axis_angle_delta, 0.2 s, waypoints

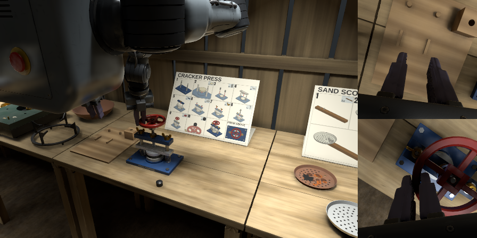R 352 26 190, 18 18 -97, 67 -74 -1, 12. L 401 286 153, 30 3 -95, 11 -99 0, 31. Base. Camera -368 -486 595, 82 40 -42, 43 -90 -2

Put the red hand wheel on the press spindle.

right position: 0.0 0.0 -0.4; rotation: -0.88 -0.08 -0.47 0.4; gripper: 0.0
left position: 0.1 0.0 0.1; rotation: -0.63 -0.05 0.78 0.4
base: 0.0 0.0 0.0
